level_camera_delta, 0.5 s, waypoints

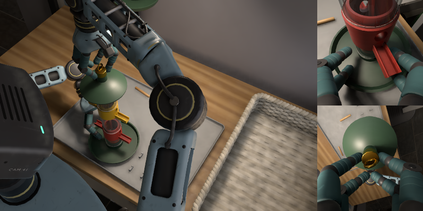R -146 608 561, -1 100 -1, -80 -1 -59, 21, tips 19 -18 131, 19 19 131, -19 9 128, -19 -8 128. L -159 934 578, 46 64 -61, -80 0 -60, 60, tips 19 38 131, 19 -38 131, -19 -39 131, -19 38 131. Base. Camera 970, 1 81 59, 100 -1 0

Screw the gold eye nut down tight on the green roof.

R522501501499649499486t500501500i500497499m500507502r500492503 L500506499500500500501t500500500i500500500m500498500r500505501 B500500500
